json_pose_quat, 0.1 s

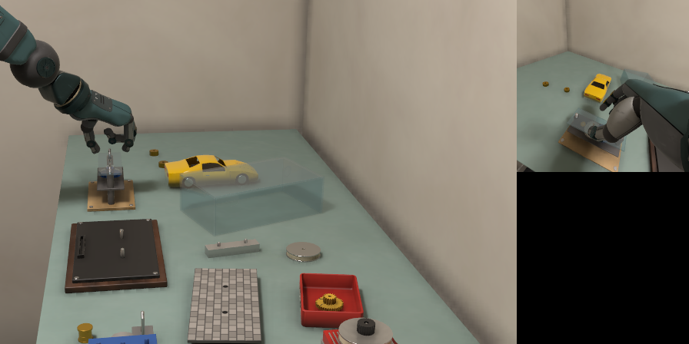R 452 -336 97, 46 11 -88, 24 -97 0, 24, tips 15 20 124, 15 73 125, 7 44 74. Base. Camera -869 -650 512, 95 3 -32, 4 -100 3
{"arm": {"position": [0.452, -0.336, 0.097], "rotation": [0.027, -0.963, -0.117, -0.242], "gripper": 0.024, "thumb": [0.015, 0.020, 0.124], "index": [0.015, 0.073, 0.125], "middle": [0.007, 0.044, 0.074]}, "base": [0.000, 0.000, 0.000]}

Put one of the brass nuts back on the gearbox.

{"arm": {"position": [0.485, -0.346, 0.106], "rotation": [0.034, -0.964, -0.155, -0.213], "gripper": 0.018, "thumb": [0.015, 0.023, 0.124], "index": [0.015, 0.069, 0.125], "middle": [0.007, 0.044, 0.073]}}
